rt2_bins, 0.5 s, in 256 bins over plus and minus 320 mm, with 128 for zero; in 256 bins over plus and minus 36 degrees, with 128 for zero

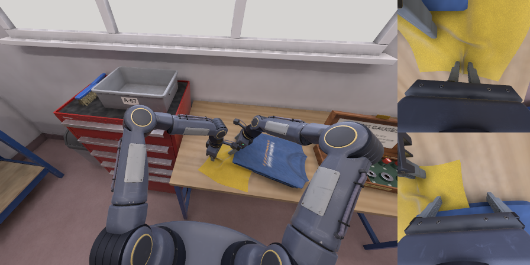R 584 -115 828, 13 39 -91, 95 -32 0, 110. L 497 -8 813, 1 0 -100, -94 34 -1, 19. Base. Head 8 47. Camera 52 10 1480, 67 10 -73, 14 -99 0

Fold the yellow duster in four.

0 128 128 128 128 128 128 0 128 128 128 128 128 128 232 128 128 128 128 128
